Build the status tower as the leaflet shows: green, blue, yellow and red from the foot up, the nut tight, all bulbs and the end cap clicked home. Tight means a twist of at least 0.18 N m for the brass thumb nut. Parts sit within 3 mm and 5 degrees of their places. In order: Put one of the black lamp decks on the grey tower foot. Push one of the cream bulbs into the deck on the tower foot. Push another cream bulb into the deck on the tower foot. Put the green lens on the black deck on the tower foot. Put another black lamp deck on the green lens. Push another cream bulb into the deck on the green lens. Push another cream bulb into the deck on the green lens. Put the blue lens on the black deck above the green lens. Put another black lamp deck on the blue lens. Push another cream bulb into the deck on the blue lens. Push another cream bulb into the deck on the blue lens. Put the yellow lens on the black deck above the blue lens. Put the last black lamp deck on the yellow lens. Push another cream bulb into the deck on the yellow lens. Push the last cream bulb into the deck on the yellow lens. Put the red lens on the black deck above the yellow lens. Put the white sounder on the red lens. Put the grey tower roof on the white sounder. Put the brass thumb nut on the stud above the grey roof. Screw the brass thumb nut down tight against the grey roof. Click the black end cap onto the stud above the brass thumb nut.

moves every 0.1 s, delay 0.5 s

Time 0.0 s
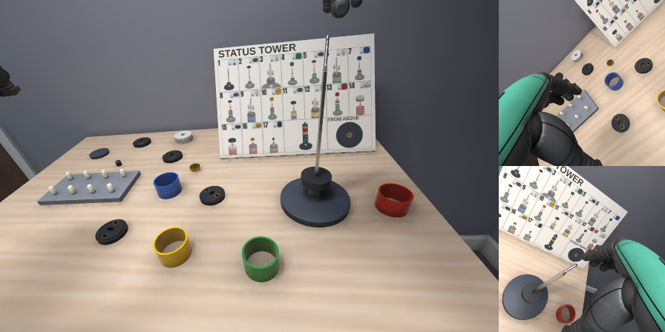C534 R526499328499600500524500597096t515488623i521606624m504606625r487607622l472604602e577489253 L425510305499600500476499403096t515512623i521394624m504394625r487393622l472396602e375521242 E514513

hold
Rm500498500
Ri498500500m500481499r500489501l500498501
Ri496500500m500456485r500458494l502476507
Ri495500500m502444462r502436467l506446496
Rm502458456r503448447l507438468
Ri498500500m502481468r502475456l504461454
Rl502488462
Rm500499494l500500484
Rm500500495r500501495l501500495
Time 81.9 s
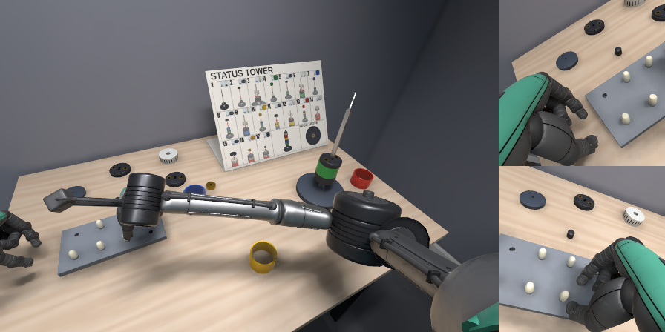C540 R444609326472596492472500596013t515527624i515566626m507544574r490540566l478540559e550572306 L405605309528596508528500404012t515473625i516433626m506457574r490460566l478461560e379545199 E479531

Rt500504500i501494500
Rt500504500i501494500
Rt500503499i500496498
Rt501507498i501492497m500500497r500500497l501500498
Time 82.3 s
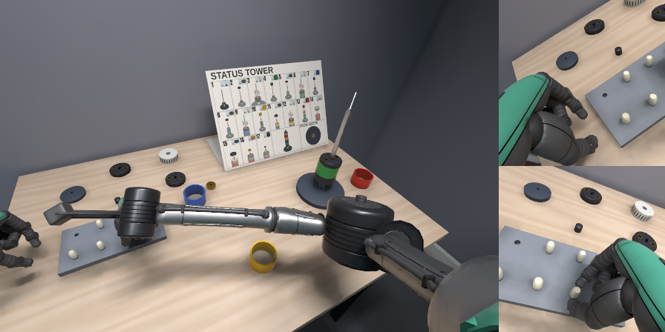C540 R442615326472596492472500596006t515532624i515561626m507544574r490540566l478540559e548574304 L405605309528596508528500404012t515473625i516433626m506457574r490460566l478461560e379545199 E479531

hold
Rt501509498i502491498m500500497l501500497
Rm500500497r500500497
Ri501491497m500500497l500500498
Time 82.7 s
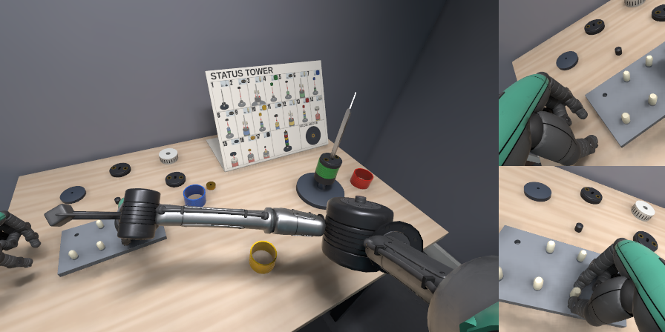C540 R442615326472596492472500596002t515534625i516558627m507544574r490540566l478540559e548574304 L405605308528596508528500404012t515473625i516433626m506457574r490460566l478461560e379545199 E479531

Rm500500497r500500497l500500498
R500496499
R500491499m500500497r500501497l501501498
R502483498
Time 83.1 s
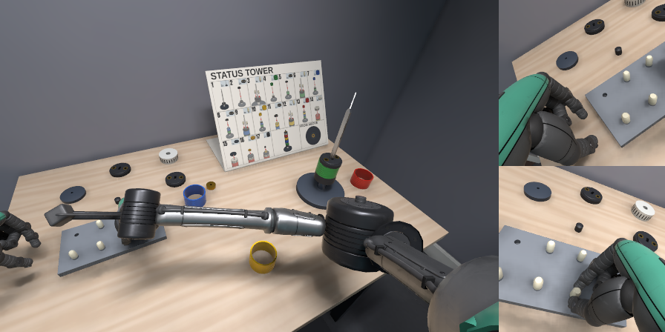C540 R442615326472596492473500596001t515535625i516557626m507544571r490540563l479540557e548574304 L405605308528596508528500404012t515473625i516433626m506457574r490460566l478461560e379545199 E479531

R507476496
R516475489m500500498r500501499l500501499
R528479480
R538486473500499500500e534499501
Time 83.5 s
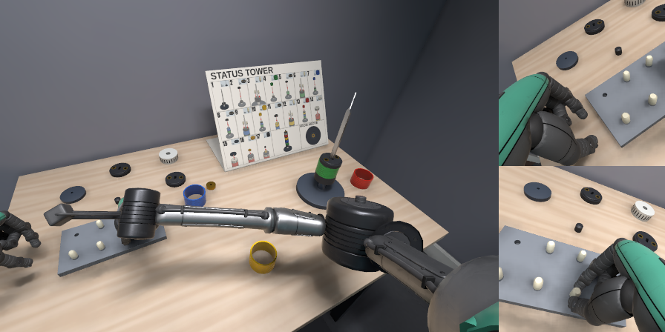C540 R442614326472596492473500596001t515534625i516557626m507544568r490540560l479540555e548574304 L405605308528596508528500404012t515473625i516433626m506457574r490460566l478461560e379545199 E479531

R545491468e541499499
R549493470e545498496 L500499500
R552493477e548495493
R553492490499499499500e554488491
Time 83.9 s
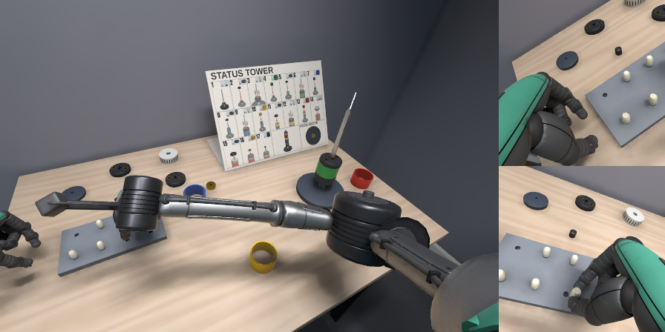C540 R446606323472596492473500596001t515534625i516556626m507544565r490541558l479541553e550572306 L405605309528596508528500404012t515473625i516433626m506457574r490460566l478461560e379545199 E479531

R554491504499498499500e559481489
R555490515e562473485
R556490520
R556489522500499500500
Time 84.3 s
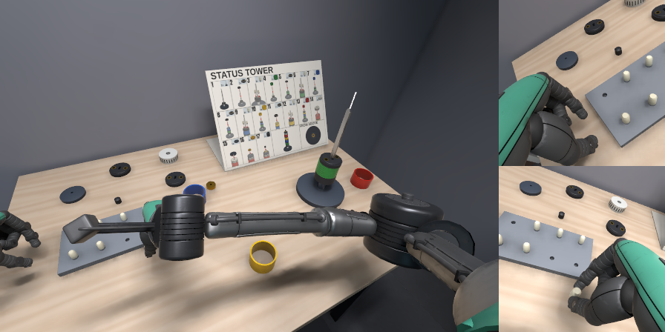C540 R463601311471595492472499596001t515534625i516556626m507544564r490542558l479542553e565572305 L405605309528596508528500404012t515473625i516433626m506457574r490460566l478461560e379545199 E479531

R556490522
R556489522500498499500
R556489522
R556488522
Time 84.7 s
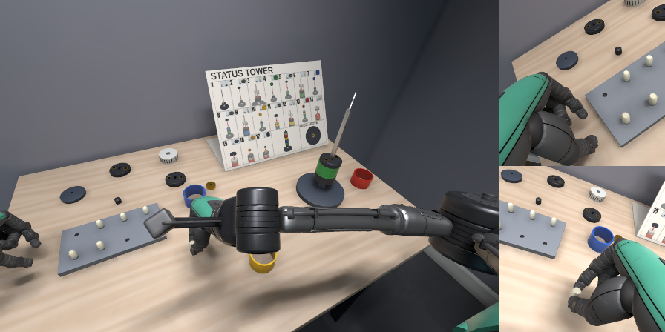C540 R485598313472596491470500595001t515534625i516556626m507544564r490542558l479542553e588565301 L405605309528596508528500404012t515473625i516433626m506457574r490460566l478461560e379545199 E479531

R556489522
R556489522500499500500
R556489523e513462460
R555489523500499500500e508472465
